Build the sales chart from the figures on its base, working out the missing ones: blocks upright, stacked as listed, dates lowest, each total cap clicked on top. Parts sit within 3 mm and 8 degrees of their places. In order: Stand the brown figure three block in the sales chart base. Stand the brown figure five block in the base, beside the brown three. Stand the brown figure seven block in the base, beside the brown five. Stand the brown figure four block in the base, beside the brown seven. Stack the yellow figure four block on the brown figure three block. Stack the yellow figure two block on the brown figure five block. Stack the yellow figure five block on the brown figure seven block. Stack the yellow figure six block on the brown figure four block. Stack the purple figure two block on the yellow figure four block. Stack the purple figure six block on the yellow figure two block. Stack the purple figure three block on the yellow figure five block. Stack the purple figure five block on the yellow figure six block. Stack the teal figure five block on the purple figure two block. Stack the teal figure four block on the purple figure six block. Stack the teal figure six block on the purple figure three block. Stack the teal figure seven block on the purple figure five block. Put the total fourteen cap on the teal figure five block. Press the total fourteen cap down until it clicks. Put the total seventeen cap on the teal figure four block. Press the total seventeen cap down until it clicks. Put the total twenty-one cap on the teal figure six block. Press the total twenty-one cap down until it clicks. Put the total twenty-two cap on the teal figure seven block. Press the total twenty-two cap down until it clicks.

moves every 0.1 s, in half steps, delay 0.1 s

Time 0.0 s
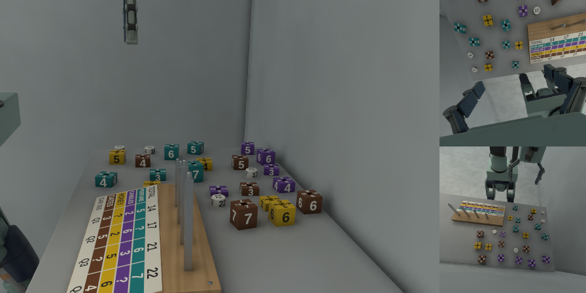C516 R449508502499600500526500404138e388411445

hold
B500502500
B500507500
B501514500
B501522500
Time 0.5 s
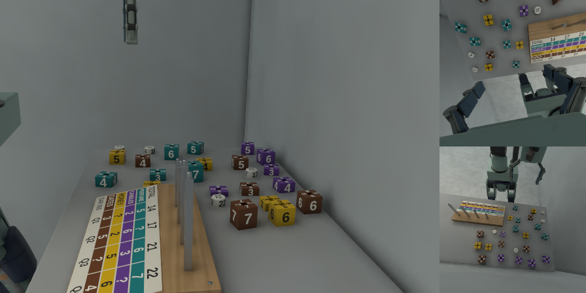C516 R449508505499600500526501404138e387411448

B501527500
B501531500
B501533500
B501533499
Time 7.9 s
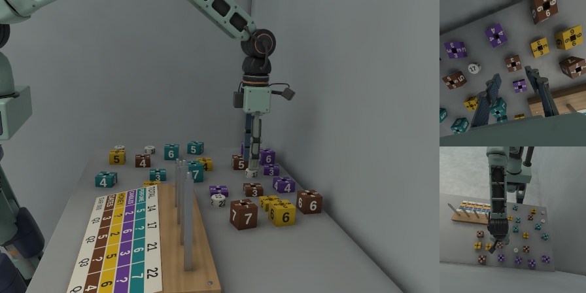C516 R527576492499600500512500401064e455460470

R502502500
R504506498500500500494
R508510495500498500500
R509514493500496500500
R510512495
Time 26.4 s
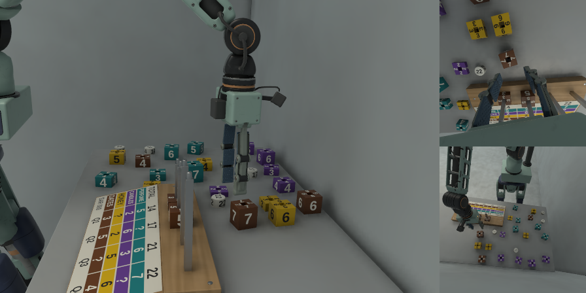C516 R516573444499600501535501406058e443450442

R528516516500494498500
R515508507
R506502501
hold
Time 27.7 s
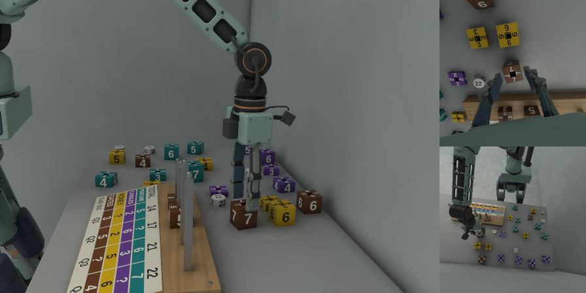C516 R521583447500600501539501408058e450460444

R500514500
hold
hold
hold
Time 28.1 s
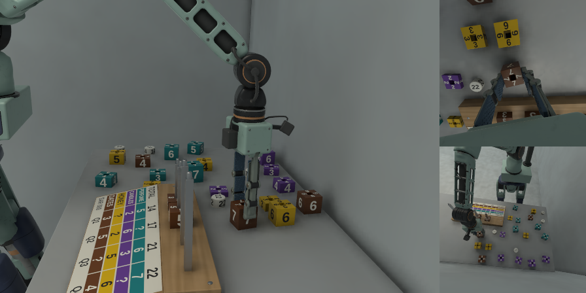C516 R520587447500600501539501408043e451463443

hold
R500498500
R500490500
R500472500
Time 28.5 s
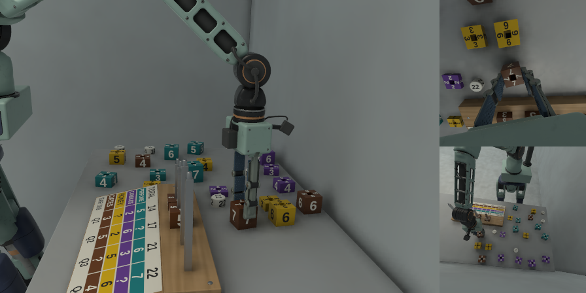C516 R520586447500600501539501408043e451462443

R500454498
R498430496
R495410494
R491396491500502500500
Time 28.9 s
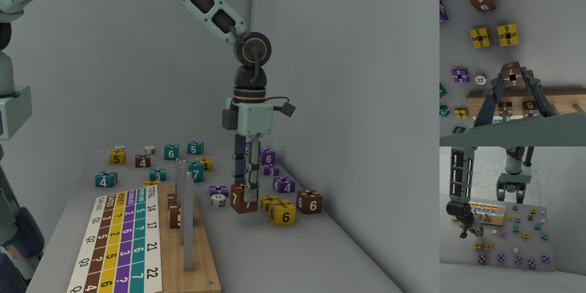C516 R520572446500600501539501408043e446454443

R489392485500504502500
R482394478500504502500
R477400468500506502500
R466406455500508500500
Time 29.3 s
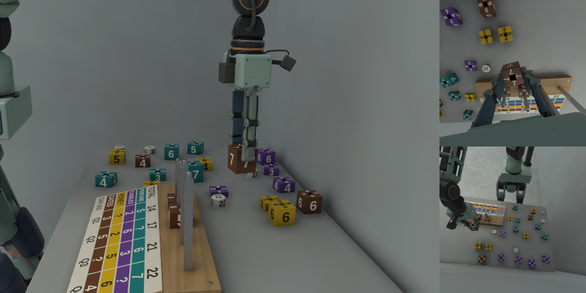C516 R516549441500600501535501407043e436442443

R459418445500510500500
R448436432502512502500
R443456423502512502500
R440472419500514502500e451476474
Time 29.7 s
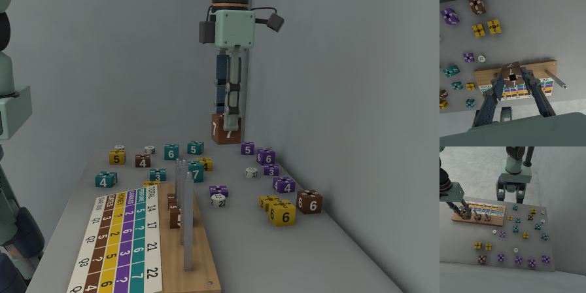C516 R506535427500600502528502404043e425433440

R438482419498514502500
R445496429500512500500
R456506440500510500500
R470516459
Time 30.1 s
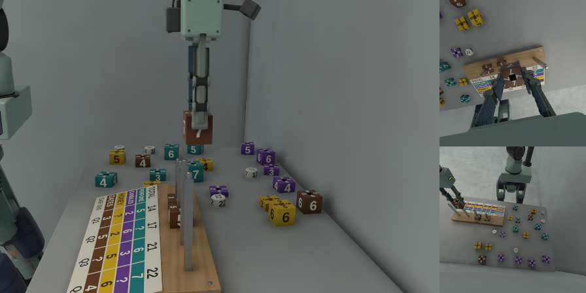C516 R494533411501600502519502402043e417429436

R484520477498504502500
R493516491
R498508496
hold
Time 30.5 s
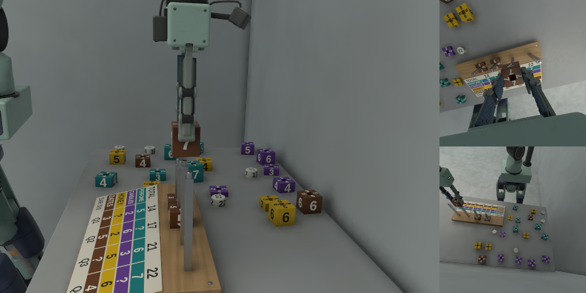C516 R492536408500600501517501401043e417430435

R500502500
hold
hold
R500504502
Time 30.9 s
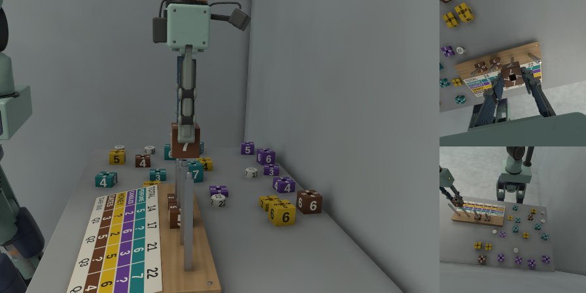C516 R492537408500600501517501401043e417430435

R500510502
R500524500
R500538500502500498500
R500558500
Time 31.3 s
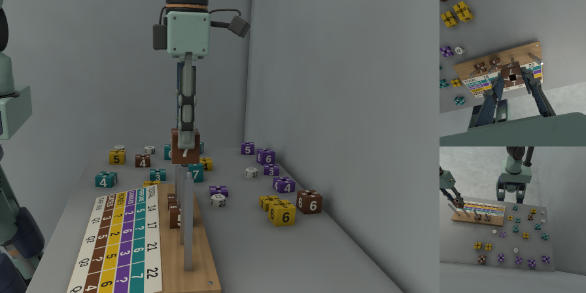C516 R492540408500600501517501401043e418431434

R500574500
R502590500
R500598500498500500500
R500598500
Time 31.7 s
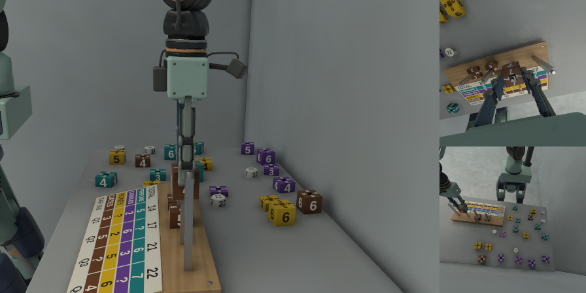C516 R492560408500600502517502401043e425438430

R500590500
R500572500
R500550500
R500528500
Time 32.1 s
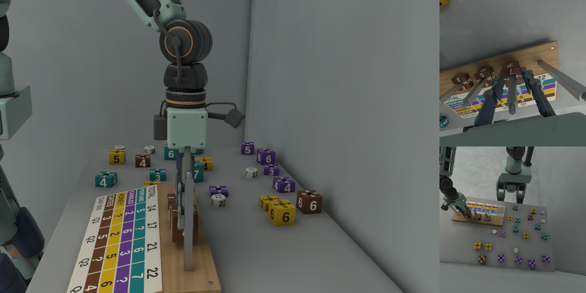C516 R492576408500600501517501401043e431446427

R500514500
hold
R500502500
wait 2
R500502500500500500515
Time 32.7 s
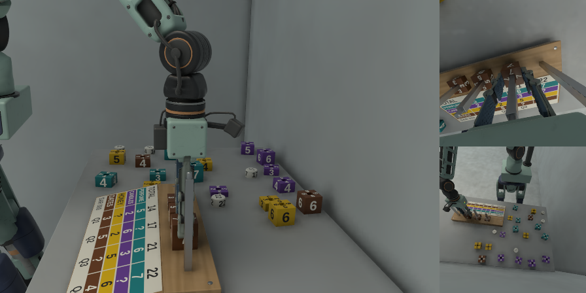C516 R492578408500600501517501401043e431447426

hold
hold
hold
hold
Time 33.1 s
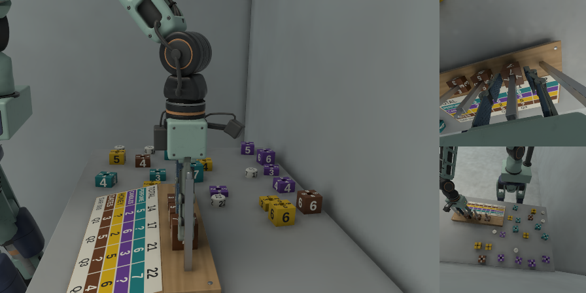C516 R492578408500600501517501401058e432447426

hold
R500498500
R500494500
R500482500
R498462500
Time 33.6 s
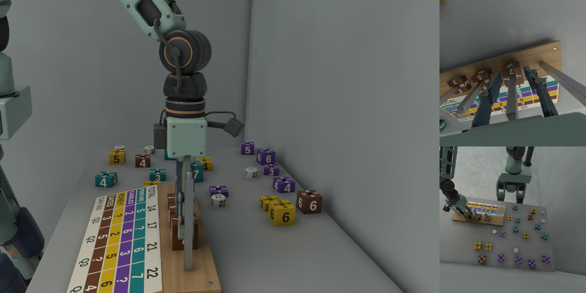C516 R492577408500600501517501401058e431446427

R498438500
R500416500e465462509
R500400500
R500390500
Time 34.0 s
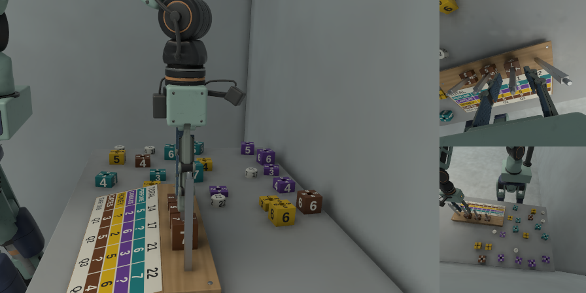C516 R492562408500600501517501401058e426440429

R499394508
R498404518502500500500
R495426537502500498500
R489454559502500496500
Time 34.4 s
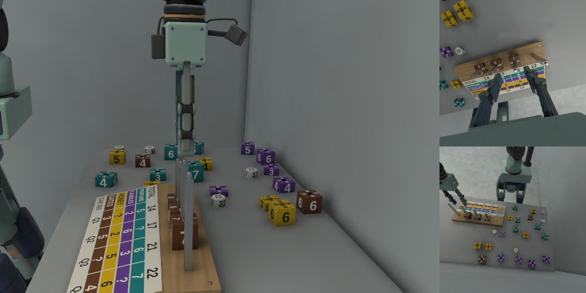C516 R492541411501600501517501401058e418431434

R487480583501500492500
R485506598501500492500
R483522606501500492500
R484532608503498492500
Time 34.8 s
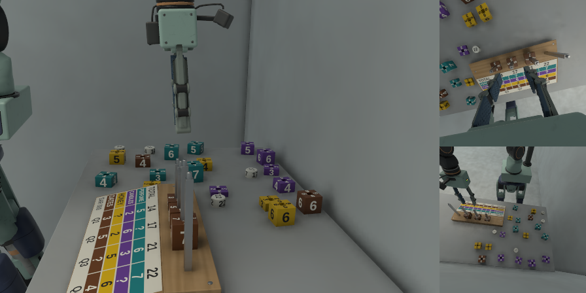C516 R488539432508600502517500401058e410422446

R482534608503498490500
R483534606503500490500
R484534608503500490500
R484536608503500492500
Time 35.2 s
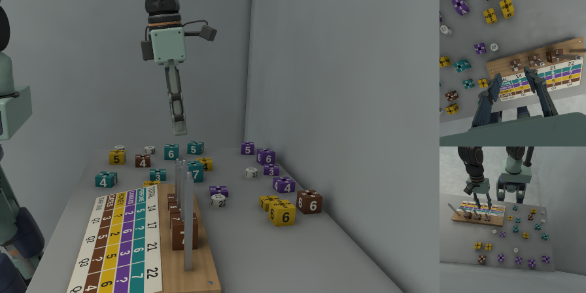C516 R484546456515599503517501402058e407419454

R481534606503500492500
R481534606503498492500
R477534606503498490500
R475536605503500490500
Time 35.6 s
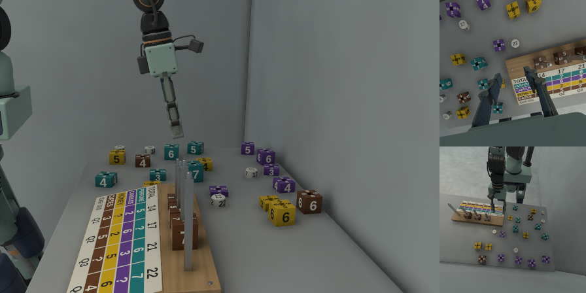C516 R480554479522597505518501402058e409418463

R473534599501500490500
R472530589501500492500e511504553
R471528579503498494500e505504556
R470526571503500494500e500506568
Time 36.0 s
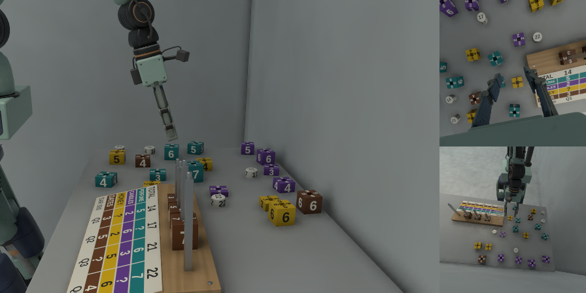C516 R473561498528596506518500402058e411419476

R472524567501500494500e493506579
R471524561501500494500e485508584
R469524559501500494500
R467522559501500494500
